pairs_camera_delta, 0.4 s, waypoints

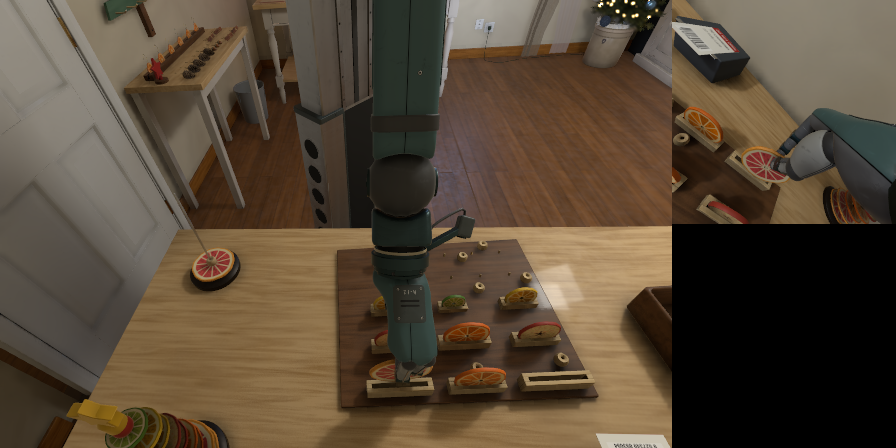R 91 180 441, 2 70 71, 0 71 -70, 0, tips 15 39 124, 16 54 126, 6 44 69. Base. Camera 564, -7 -70 -71

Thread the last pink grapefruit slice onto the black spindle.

position x=-39 y=-46 z=-5 rotation rx=-1.2 ry=+21.3 rz=+5.9 grip=+1 thumb thumb_x=+1 thumb_y=+10 thumb_z=-3 index index_x=+2 index_y=-10 index_z=-4 middle middle_x=+0 middle_y=+0 middle_z=-4 | base forward=+0 left=+0 turn_left=+0.0
